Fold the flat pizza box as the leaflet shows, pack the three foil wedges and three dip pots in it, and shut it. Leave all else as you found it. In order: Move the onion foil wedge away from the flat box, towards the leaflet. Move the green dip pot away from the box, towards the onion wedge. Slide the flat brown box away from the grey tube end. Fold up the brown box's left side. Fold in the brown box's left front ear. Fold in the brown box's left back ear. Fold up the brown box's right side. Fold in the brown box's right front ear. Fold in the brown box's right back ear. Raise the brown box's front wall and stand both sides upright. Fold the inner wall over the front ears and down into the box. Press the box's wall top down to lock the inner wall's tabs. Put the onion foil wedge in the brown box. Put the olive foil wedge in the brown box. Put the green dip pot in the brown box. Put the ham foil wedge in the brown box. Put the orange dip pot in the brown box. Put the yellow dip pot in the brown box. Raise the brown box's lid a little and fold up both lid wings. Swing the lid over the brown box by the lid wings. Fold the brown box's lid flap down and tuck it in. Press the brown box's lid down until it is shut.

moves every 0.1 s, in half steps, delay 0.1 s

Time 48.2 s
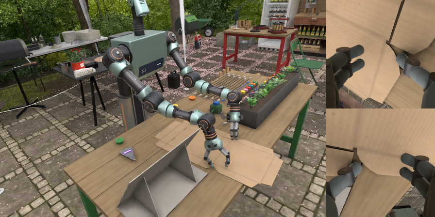C529 R557701460524594474593470478057t500463645i512537647m488536647e478636518 L594700513495587451544546577047t500532645i512468647m488468647e539639596

B491500500
Lt500503501 B481500500
Rt500496501 Lt500504501 B470499500
Rt500493501 Lt500505501 B460499500
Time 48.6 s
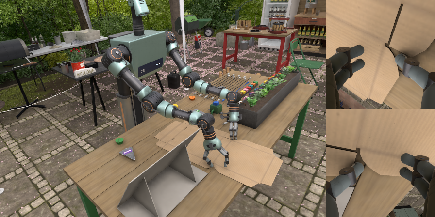C529 R556702461523594474593471478053t500467645i512537647m488536647e475636521 L592700515495587451544546577045t500530645i512468647m488468647e536639599

Rt500492501 Lt500506501 B452499500
Rt500491501 L490500504t500507501 B446500500
Rt500492501 B441500501
Rt500492501 Lt500506501 B437499501
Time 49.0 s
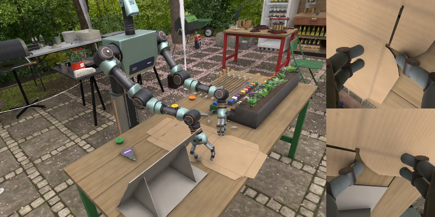C529 R539701475524593474593470478055t500464645i512537647m488536647e458636534 L575700528495587451544546577047t500532645i512468647m488468647e520639611

B434499500
Lt500506501 B434499500
Rt500493501 B434499500
B436499501
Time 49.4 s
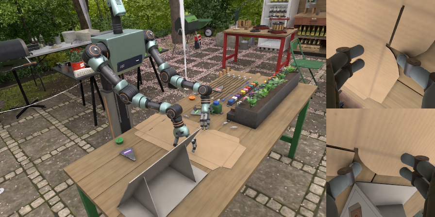C529 R517701493524593473593470478057t500462645i512537647m488536647e436636552 L553700546496587450544546577048t500533645i512468647m488468647e497639630

B439499501
B444500500
B450500500
Lt500504501 B459500500
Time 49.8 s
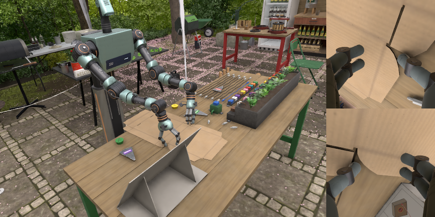C529 R496701510524593473593470478058t500462646i512537647m488536647e415636568 L532700563496587450544546577049t500534646i512468647m488468647e476639646

Rt500495500 B466499500
Lt500503501 B476499500
B486500500
Rt500495500 Lt500503500
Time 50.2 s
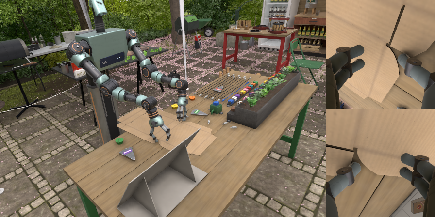C529 R483701520524593473593470478058t500461646i512537647m488536647e403636578 L519700573496587450544546577049t500534646i512468647m488468647e465638656

Lt500502500
hold
hold
Rt500498501
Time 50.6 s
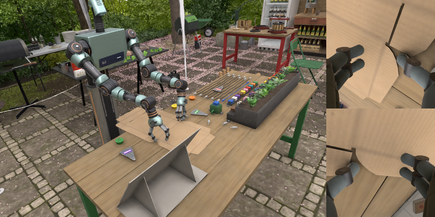C529 R483701521523594474593471478060t500459645i512537647m488536647e403636579 L519700574495587451543546577048t500533645i512468647m488468647e464638657

Rt500499501
hold
Rt500499501
hold
Rt500499500
R500498498500500500500t500504500i500495500m500496500 L500498500500500500500t500504501
R504492496t500505500 L504492496
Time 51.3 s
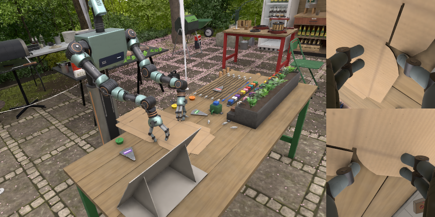C529 R482701521523594474593471478059t500461646i512537647m488536647e403636579 L519700574496587451543546577048t500533645i512468647m488468647e464639657

R508482494 L508484494
R504470498i500498500 L504470498t500501500
R496462510502494498500t500508498i500494499m500494499 L492458510498502502500t500498500
R482470543510476496500t500502500i500499500m500499500 L468458541496506506500t500497499
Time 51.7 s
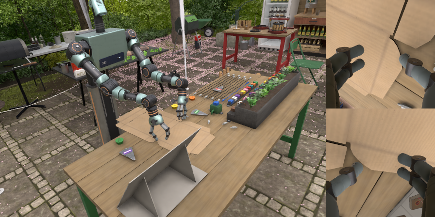C529 R484697520523594474593471478050t500465646i512533647m488533647e404635578 L520696573495587451543546577051t500537646i512468647m488468647e464638656

R473482571518460493500 L451466568494508510500
R468488585522452489500i500502500 L442476585493510512500
R470488589521448487500 L438486591491512514500
R470492589521446485500i500501500 L436502591491514514500
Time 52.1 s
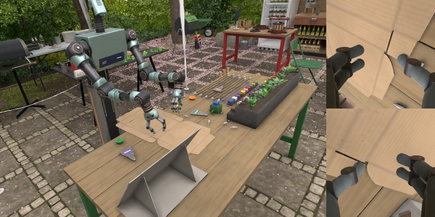C529 R479693536534594495594466503047t500467646i512531647m488531647e396643584 L510689588486584447544553572048t500534645i512468647m488468647e458647667

R472496589521446483500 L438516593491516514500
R470500589521448479500 L438518595491514516500
R472500589521448477500 L436512595491514516500
R472502591519448473500 L434506597491514516500
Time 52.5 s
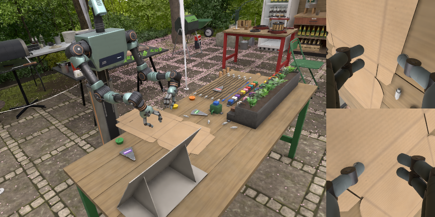C529 R474692553543588520583453529047t500467646i512532646m488532647e386650589 L498691605473579444545561565048t500534645i512468647m488468647e452655688

R472502589519452469500 L436502595491514516500
R472502589519452467500 L434502595491514516500
R476500583517456467500 L440500587491514514500
R482500555511470477500 L460500558492510510500
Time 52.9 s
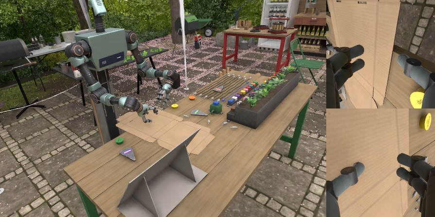C529 R468692576548571551551430549047t500467646i512532647m488532647e378654594 L482692629457570443543572555048t500534645i512468647m488468647e448655712

R493500520506488492500 L485498523
hold
hold
hold
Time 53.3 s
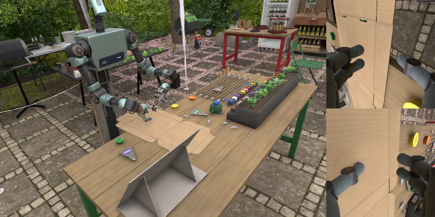C529 R467692581547566559542425551047t500467646i512532647m488532647e377655596 L479692634453567442542574552048t500534645i512468647m488468647e447653721

L496498500
hold
hold
L498500498
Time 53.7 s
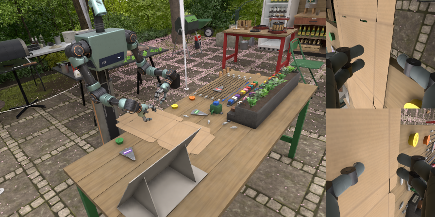C529 R467692581547566559542425551047t500467646i512532647m488532647e377655596 L479692634453567442542574552048t500534645i512468647m488468647e447653721

hold
L498498500
hold
B498498499
B492490497
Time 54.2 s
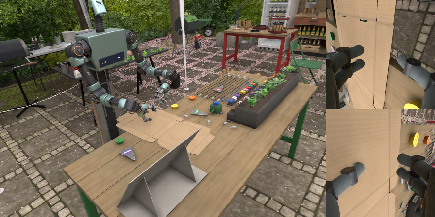C529 R467692581547566559542425551047t500467646i512532647m488532647e377655596 L479692634453567443542574552048t500534645i512468647m488468647e447653720

B486482495
B485481495
B490488497
hold
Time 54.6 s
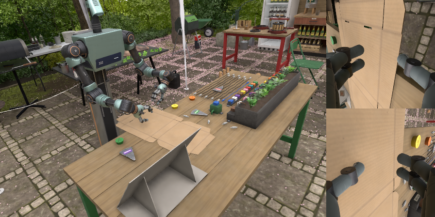C529 R459692578548566558543425550047t500467646i512532647m488532647e368655594 L471692631452567443543574551048t500534645i512468647m488468647e440653718

hold
hold
hold
R490496500500500498500
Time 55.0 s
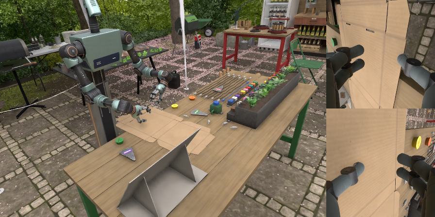C529 R458693578548566558543425550047t500467646i512532647m488532647e367655594 L471693631452567443543575551048t500534645i512468647m488468647e439653718

hold
hold
hold
hold
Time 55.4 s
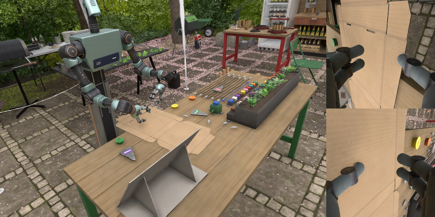C529 R457692578549565558542424550047t500467646i512532647m488532647e367655594 L469692631452567443543574551048t500534645i512468647m488468647e439653718

R502506498 L498522502
R502512498 L496546502
R502514496 L494554502
R502516496 L494548498
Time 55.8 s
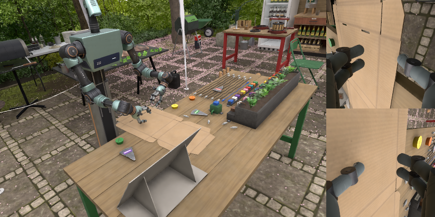C529 R458694578549566558542424550047t500467646i512532647m488532647e367655594 L470698631452567443543575551048t500534645i512468647m488468647e438654717

R500518496 L487530489
R498520498 L479510477
R496520498 L475500471
R496520498 L475498473
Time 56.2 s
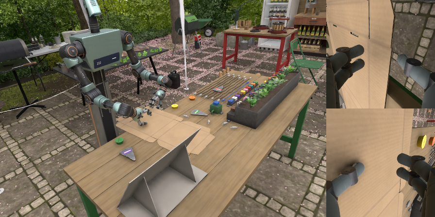C529 R459698577548565558542424550047t500468645i512532647m488532647e368654592 L467705629452567443543575551048t500534645i512468647m488468647e434656712

R498516500t500495501 L485492485
Rt500491502 L496484496
Rt500488502 L504474504t500499500
Rt500486502 L504464504t500498500
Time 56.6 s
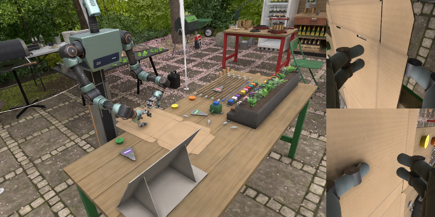C529 R458700576549566558542425550039t500475644i512532647m488532647e368654592 L464703625452567443543574551050t500535645i512468647m488468647e432657709

Rt500485503 L500458500t500497500
Rt500482503 L494458494t500496500
Rt500480504 L489464488t500494500
Rt500477504 L485468483t500493499
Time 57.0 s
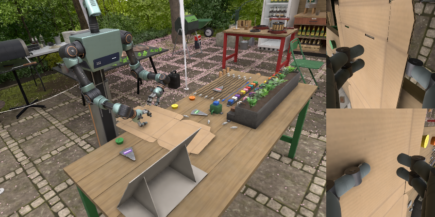C529 R458699576549566557542425551038t500476643i512532647m488532647e368654592 L464696625452567443543574551052t500538646i512468647m488468647e433656711

Rt500476504 L481474475t500491499
Rt500474504 L477478469
Rt500473503 L477484467t500487498
Rt500473503 L478490465t500485498
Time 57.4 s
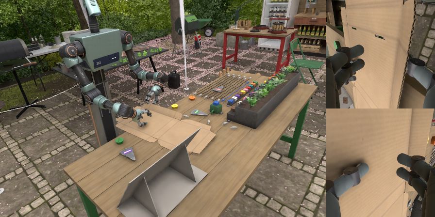C529 R458699576549566557542425551041t500473644i512532647m488532647e368654591 L461691622452567444543574552056t500541646i512468647m488468647e430657708

Rt500473502 L478496465t500484498
Rt500474502 L481498473t500482497
Rt500474501 L496500504t500483497
L510502536502500498500t500484497
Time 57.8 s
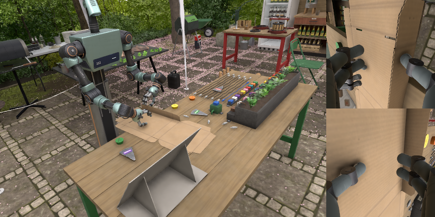C529 R458699576549566557542425551045t500469645i512532647m488532647e368654591 L456691617452568444543574552052t500537646i512468647m488468647e425659702

L500510552508500494500t500489498
L478520553513500487500t500494499
L464526550519500483500t500498500
L458522542521500485500t500502501
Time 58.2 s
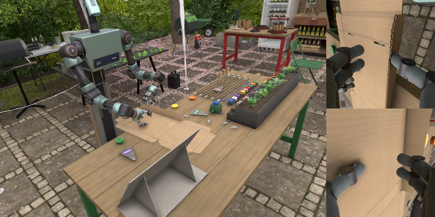C529 R459698576549566557542425551046t500468645i512532647m488532647e368654591 L456693626456573447547569555038t500523644i512468647m488468647e424657711

L460496510514500491500t500504501
L467472475t500506501
L482466455t500507501
Rt500476502 L498470448t500506501
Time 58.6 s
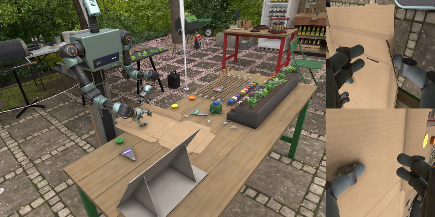C529 R459698576549566557542425551046t500468645i512532647m488532647e368654591 L448693630462581455552559562042t500528645i512468647m488468647e412657708

L514478451
L524486455t500502500
L536494462t500501500
L539500470
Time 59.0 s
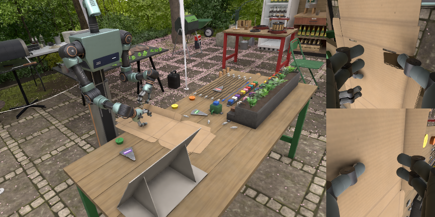C529 R459698576549566557542425551046t500468645i512532647m488532647e368654592 L449689620462581455552559562049t500534646i512468647m488468647e412659694

L525502483
Rt500477501
Lt500499500
hold
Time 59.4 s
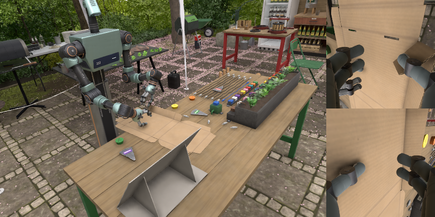C529 R459698576549566557542425551046t500468645i512532647m488532647e368654592 L455688615462581455552559562049t500534646i512468647m488468647e417659690

L502500500
hold
L512488507502500500500
L535464519502498500500
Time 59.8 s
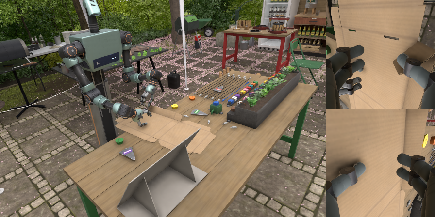C529 R459698576549566557542425551046t500469645i512532647m488532647e368654592 L455688615462581455552559562048t500533646i512468647m488468647e417659690

L557458516506486506500
Rt500477502 L570476495515466515500
L575492473521452521500
L578500461525444525500
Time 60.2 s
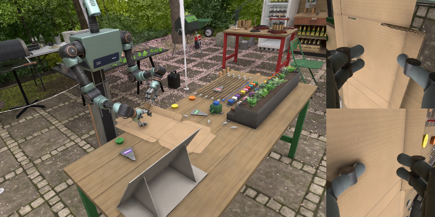C529 R459698576549566557542425551046t500468645i512532647m488532647e368654591 L466682617464582455540557571048t500533646i512468647m488468647e430658693

L578504461525442525500
L580506460525440525500
L579508465525438525500
Rt500477501 L571510473525440525500
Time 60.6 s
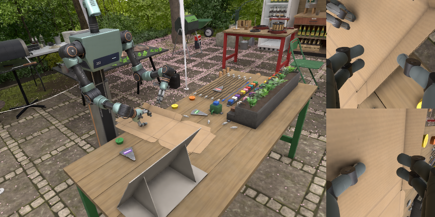C529 R458699576549566557542425551046t500469645i512532647m488532647e368654592 L483683608467584456494545589048t500533646i512468647m488468647e444654683

L565514479525438523500
L560518487523438521500
L556520492523436521500
L554522496523436519500
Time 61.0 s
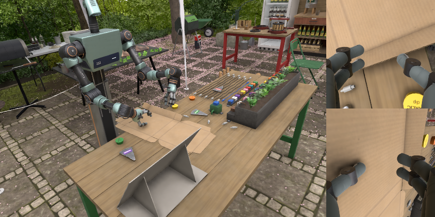C529 R459699576549566557542425551046t500469644i512532647m488532647e368654592 L498686603472586458447522582048t500533646i512468647m488468647e454649676

L550526498521440519500
L542530498517452515500
L530538497512466509500
L514548497506482504500
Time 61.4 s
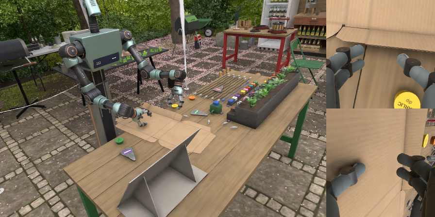C529 R459699576549566557542425551046t500469644i512532647m488532647e368654592 L509692602477589461415501553048t500533646i512468647m488468647e459645673

Rt500478502 L504542500502494502500
L500518502
hold
L500500500
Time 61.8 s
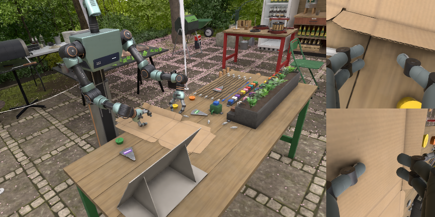C529 R459699576549566557542425551046t500469644i512532647m488532647e368654592 L511699602478590462412498547048t500533646i512468647m488468647e460644672

hold
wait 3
L502500498
L504500498
hold
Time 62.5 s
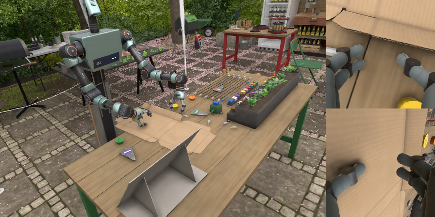C529 R459699576549566557542425551046t500469644i512532647m488532647e368654592 L511700602478590462412498547048t500533646i512468647m488468647e460644671

hold
hold
L484502495500496500500t500495500i500505500m500505500
L471504485500494500500
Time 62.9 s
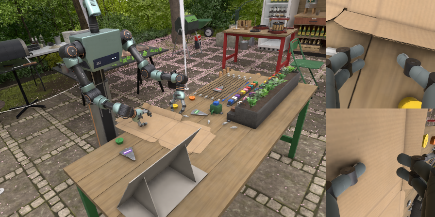C529 R459699576549566557542425551046t500469644i512532647m488532647e368654592 L511700602478590462411498546048t500533646i512468647m488468647e461644671

L484504459496508494500t500495500i500505500m500505500
L503500434493528486500t500495500i500505500m500505500
L507494442489552476500t500495500i500505500m500505500
L496490464485574469500t500495500i500505500m500505500
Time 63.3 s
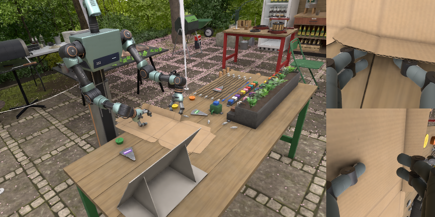C529 R459699576549566557542425551046t500469644i512532647m488532647e368654592 L509700594479590461415504553037t500528646i512473647m488473647e459643666

L485490485480588465500t500495500i500505500m500505500
L478492495480594465500t500495500i500505500m500505500
L476496501480594463500t500495500i500499500m500505500
L476498505478592465500t500495500m500505500
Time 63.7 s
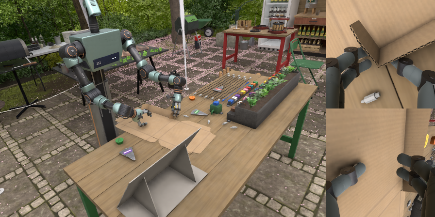C529 R459699576549566557542425551045t500469644i512532647m488532647e368654592 L506698589477590462475532591025t500521646i512479647m488480647e458641662

L480500509481586469500t500500499m500505500
L484502511483578473500t500501500m500505500
L492502510487558481500m500505500
L496504510491540486500m500505500
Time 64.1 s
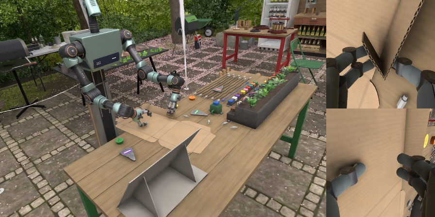C529 R459699576549566557542425551045t500469644i512532647m488532647e368654592 L502699591475590464538544582022t500520645i512476647m488485647e456643663

L500504510496524492500m500505500
L502502508500512498500m500505500
L502502504m500505500
L502502502500502500500t500497499i500502500m500502499
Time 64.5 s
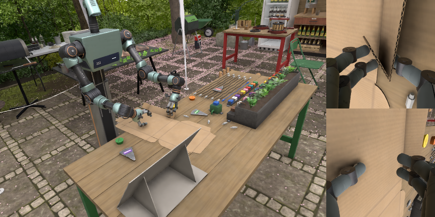C529 R459699576549566557542425551045t500469644i512532647m488532647e368654592 L502699593473590466553544573020t500521646i512476647m488490647e456643664

Lt500492497i500506498m500505497
L502500502
Lt500493498i500505499m500506498
Lm500505498
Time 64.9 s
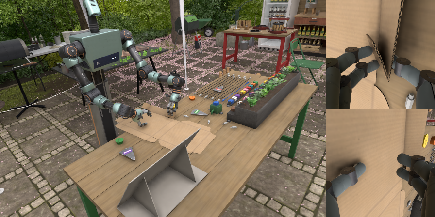C529 R459699576549566557542425551045t500469644i512532647m488532647e368654592 L502700593473590466553544573013t500517644i512481645m488492646e457643664

Lm500505498
Lt500496499i500502500m500506498
Lt500496499
L500498500
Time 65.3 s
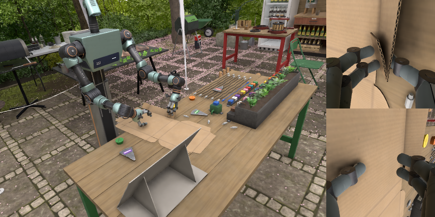C529 R459699576549566557542425551045t500469644i512532647m488532647e368654592 L502700593473590466553544573010t500515644i512483645m488493646e457643664

Lt500496499i500501500
L500496502498498502500t500498499m500502499
L498492504494498504500t500501500i500499500m500499500
Rt500477503 L498490508492500506500t500502500i500497500m500497500
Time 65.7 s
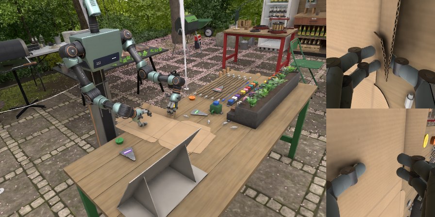C529 R459699576549566557542425551045t500469644i512532647m488532647e368654592 L502699593472589464552545572009t500515645i512484645m488494646e457643664

L498490510492500506500t500503500i500496500m500496500
R500506508502498500500 L503488512492500506500t500504500i500495500m500496500
R507490512502494500500t500477502 L507482514494500504500t500510500i500489501m500484500
R505478512502494500500 L509474514494500504500t500520500i500481501m500474500
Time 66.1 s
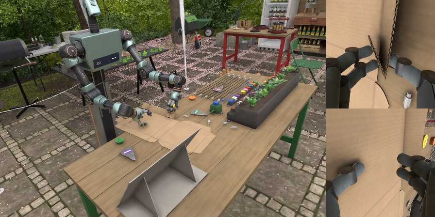C529 R459698576548566558541425551049t500466646i512532647m488532647e368654592 L502697595468586459550551570018t500520645i512480645m488489646e458644668

R494470506t500484500 L503468514494500504500t500522500i500476501m500472500
R464472498t500492499 L484454511490502504500t500515500m500480500
R429478489500500500500t500507499 L456436504486504507500i500491500
R407484482t500516499 L431438487484504509500i500499500
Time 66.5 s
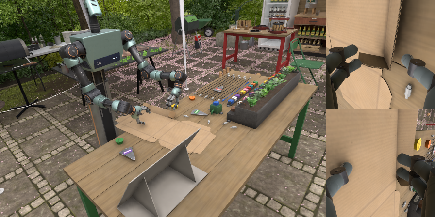C529 R455692577547566559541425552066t500449647i512532647m488532647e367655593 L501688597465582454549558566064t500541645i512457647m488462646e459645672

R399488480t500516499 L416456466481504513500t500501500i500503500
R399490478500498500500t500511499 L410478450481502515500
R401492478 L410496446481500515500i500502500
R409496474500500502500 L418518454484500511500
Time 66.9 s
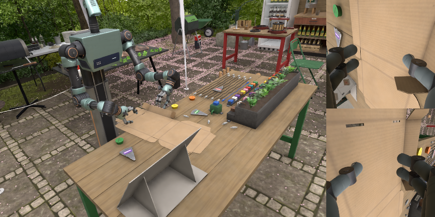C529 R433689572546566559541425552050t500465646i512532647m488532647e347658590 L483680589457571445544570556066t500542645i512458647m488459646e449650673

R419502470 L429538467490500506500
R434512461 L439554477
R448522452 L443564482
R470518465 L462546490
